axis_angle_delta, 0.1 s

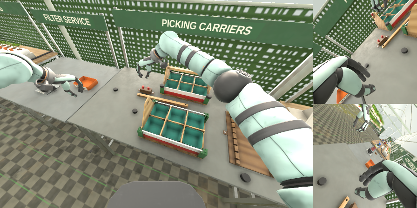R 624 68 247, 7 11 -99, 17 98 12, 15, tips 13 26 105, 18 53 105, 4 53 105. L 502 363 240, 0 -1 -100, -94 34 0, 18, tips 13 -24 105, 18 -55 105, 3 -54 105. Base. Head 0 42. Camera 136 3 577, 66 0 -75, 0 -100 0

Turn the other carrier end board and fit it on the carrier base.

right position: -0.5 -3.9 -0.2; rotation: -0.10 0.05 -0.99 6.0; gripper: 1.5; thumb: 0.0 -0.1 0.0; index: 0.0 0.0 0.0; middle: 0.0 0.0 0.0
left position: 0.1 -0.1 0.0; rotation: 0.97 0.22 0.05 0.1; gripper: 1.8; thumb: 0.0 0.1 0.0; index: 0.0 0.0 0.0; middle: 0.0 0.0 0.0
base: 0.0 0.0 0.0
